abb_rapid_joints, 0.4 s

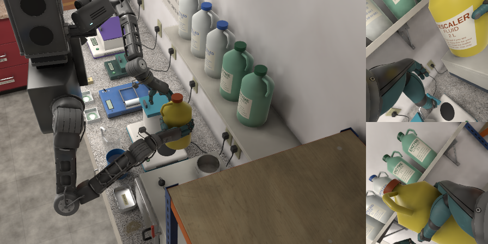R joints -18 26 9 139 58 -33 66, 466 -185 575, 39 92 -3, 92 -39 1, 96, tips 7 -11 121, 18 116 116, 1 116 118, -13 117 116. L joints 124 24 -124 128 -118 56 -81, 434 14 486, 0 0 -100, -97 25 0, 69, tips 15 -5 125, 24 -89 125, 6 -89 125, -10 -40 66. Torso joints 709. Base. Camera 210 -1379 1813, 16 68 -72, 98 -21 2
T_ROB_R: MoveAbsJ [-17.5,26.1,8.8,138.5,58.4,-33.1,65.7], vmax, fine, tool0;
T_ROB_R: g_MoveTo 96.0;
T_ROB_R: Set_thumb [6.7,-11.4,121.0];
T_ROB_R: Set_index [18.0,115.8,116.2];
T_ROB_R: Set_middle [1.2,116.0,118.4];
T_ROB_R: Set_ring [-12.9,116.8,115.9];
T_ROB_L: MoveAbsJ [123.7,24.3,-123.7,127.5,-118.4,56.4,-80.5], vmax, fine, tool0;
T_ROB_L: g_MoveTo 69.0;
T_ROB_L: Set_thumb [15.1,-5.0,124.5];
T_ROB_L: Set_index [23.6,-88.9,125.4];
T_ROB_L: Set_middle [5.8,-89.0,125.3];
T_ROB_L: Set_ring [-9.7,-40.3,66.3];
Set_torso [708.7];
Set_base [0.0,0.0,0.0];

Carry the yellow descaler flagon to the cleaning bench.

T_ROB_R: MoveAbsJ [-29.3,20.8,-1.5,137.5,52.7,-19.5,55.0], vmax, fine, tool0;
T_ROB_R: Set_thumb [17.2,35.1,122.0];
T_ROB_R: Set_index [20.1,91.7,122.3];
T_ROB_R: Set_middle [3.8,100.0,121.1];
T_ROB_R: Set_ring [-12.0,108.5,119.1];
T_ROB_L: MoveAbsJ [120.4,21.6,-124.6,126.6,-122.8,57.8,-75.4], vmax, fine, tool0;
T_ROB_L: g_MoveTo 68.7;
T_ROB_L: Set_thumb [14.7,-5.1,124.4];
T_ROB_L: Set_index [23.7,-88.7,125.8];
T_ROB_L: Set_middle [5.8,-89.2,125.3];
T_ROB_L: Set_ring [-9.7,-40.3,65.9];
Set_base [0.0,0.2,0.0];
